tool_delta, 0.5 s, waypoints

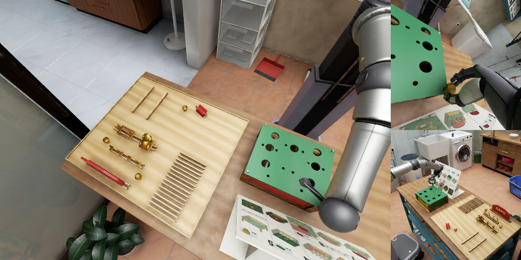R 377 628 86, 0 100 1, 95 -1 31, 27, tips 13 19 104, 20 60 106, 5 59 106, -9 34 55. Base. Camera 748, -2 88 48, 100 3 0

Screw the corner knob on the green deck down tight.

R499499500499500505478t500505500i500493500m500493500r500500500 B500500500
